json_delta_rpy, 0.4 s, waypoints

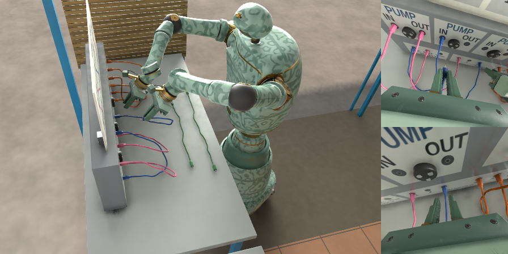R 653 -41 144, 60 0 -80, 0 -100 0, 21. L 585 160 236, 64 0 -77, -1 -100 0, 12. Base. Camera 690 1123 1157, -20 -67 -71, -97 26 3

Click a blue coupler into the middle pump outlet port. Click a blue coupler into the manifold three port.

{"right": {"position": {"x": -46.1, "y": -19.4, "z": 54.0}, "rotation": {"roll": -0.5, "pitch": 0.0, "yaw": -8.3}, "grip": 0.22}, "left": {"position": {"x": 14.6, "y": -40.1, "z": -5.1}, "rotation": {"roll": 0.0, "pitch": 0.0, "yaw": 0.6}, "grip": 0.00}, "base": {"forward": 0.1, "left": 0.0, "turn_left": 0.0}}
